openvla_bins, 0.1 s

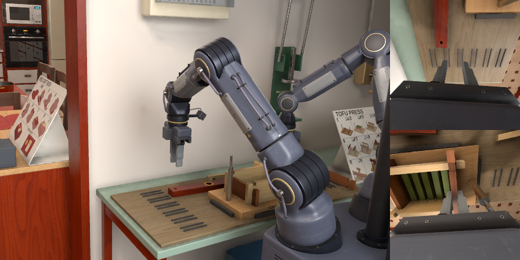R 293 123 1460, -5 97 26, 85 -10 52, 11. L -60 99 1376, -5 97 26, 45 25 -86, 33. Base. Camera 1402, 5 -97 -25

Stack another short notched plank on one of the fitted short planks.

128 128 128 128 128 128 50 128 128 128 128 128 128 76 128 128 128
